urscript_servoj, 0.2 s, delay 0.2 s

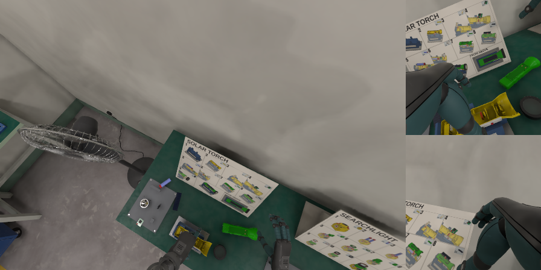R joints -67 -4 6 106 -11 45 35, 164 -240 1026, 72 26 -64, 69 -31 65, 80, tips 15 -1 124, 21 94 125, 4 95 125, -12 95 122. L joints -33 37 -61 111 -53 -37 82, 65 27 930, -7 -24 -97, -94 34 -2, 68, tips 15 10 124, 15 -103 124, 6 -44 74, -10 -40 66. Torso joints 651. Base. Head 6 69. Camera 216 6 1789, 36 4 -93, 10 -99 0
servoj([-1.1624, -0.0686, 0.1092, 1.8516, -0.1922, 0.7776, 0.6178]) # right
rq_move(42) # right
set_thumb([0.015, -0.001, 0.124]) # right
set_index([0.021, 0.094, 0.125]) # right
set_middle([0.004, 0.095, 0.125]) # right
set_ring([-0.012, 0.095, 0.122]) # right
servoj([-0.5837, 0.6381, -1.0604, 1.9416, -0.9262, -0.6439, 1.4351]) # left
rq_move(75) # left
set_thumb([0.015, 0.010, 0.124]) # left
set_index([0.015, -0.103, 0.124]) # left
set_middle([0.006, -0.044, 0.074]) # left
set_ring([-0.010, -0.040, 0.066]) # left
set_torso([0.651])
set_base([0.000, 0.000, 0.0000])
set_head([0.1005, 1.2005])

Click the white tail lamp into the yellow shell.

servoj([-1.1603, -0.0686, 0.1091, 1.8494, -0.1922, 0.7781, 0.6175]) # right
rq_move(43) # right
set_ring([-0.013, 0.095, 0.122]) # right
servoj([-0.7543, 0.5558, -0.9794, 1.9576, -1.1606, -0.8076, 1.7156]) # left
rq_move(166) # left
set_thumb([0.015, -0.014, 0.109]) # left
set_index([0.016, -0.076, 0.108]) # left
set_base([0.000, 0.000, 0.0003])
set_head([0.0991, 1.2006])
